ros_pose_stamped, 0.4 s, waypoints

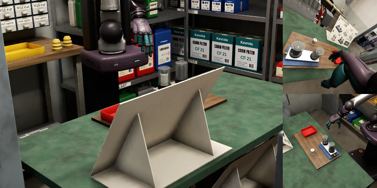R 466 -53 200, -1 -6 -100, 96 -29 1, 76, tips 15 1 124, 23 92 125, 6 92 125, -10 40 66, -21 39 59. Base. Camera 1927 -962 629, -81 49 -34, 53 85 -3
pose: {position: {x: 0.4658, y: -0.0531, z: 0.2004}, orientation: {x: 0.804, y: 0.594, z: -0.020, w: 0.021}}
gripper: {position: 0.0762}
thumb: {thumb_x: 0.0152, thumb_y: 0.0012, thumb_z: 0.1244}
index: {index_x: 0.0234, index_y: 0.0925, index_z: 0.1254}
middle: {middle_x: 0.0060, middle_y: 0.0922, middle_z: 0.1254}
ring: {ring_x: -0.0098, ring_y: 0.0402, ring_z: 0.0665}
little: {little_x: -0.0214, little_y: 0.0387, little_z: 0.0592}
base: {forward: 0.0000, left: 0.0000, turn_left: 0.000}

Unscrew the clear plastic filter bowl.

pose: {position: {x: 0.4900, y: -0.0184, z: 0.1989}, orientation: {x: 0.922, y: 0.388, z: -0.003, w: 0.009}}
gripper: {position: 0.0765}
thumb: {thumb_x: 0.0153, thumb_y: 0.0008, thumb_z: 0.1242}
index: {index_x: 0.0239, index_y: 0.0931, index_z: 0.1251}
middle: {middle_x: 0.0060, middle_y: 0.0926, middle_z: 0.1254}
ring: {ring_x: -0.0099, ring_y: 0.0399, ring_z: 0.0663}
little: {little_x: -0.0209, little_y: 0.0387, little_z: 0.0599}
base: {forward: 0.0000, left: 0.0001, turn_left: 0.000}
